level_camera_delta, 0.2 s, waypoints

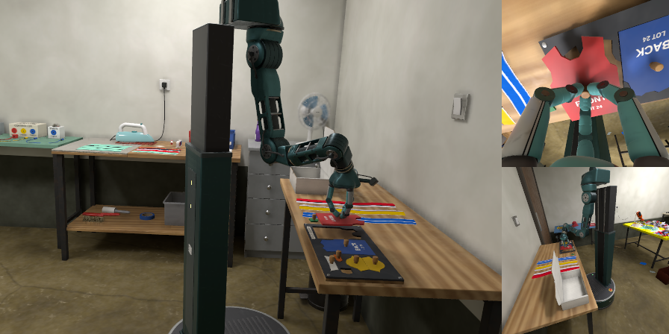R 322 400 1245, 0 100 1, -72 1 -69, 7, tips 0 -12 151, 10 6 151, -10 6 151. Base. Camera 475, 1 20 98, 100 -5 0

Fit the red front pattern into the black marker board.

R489514482499502500517t500525483i469482473m532482473 B500500500
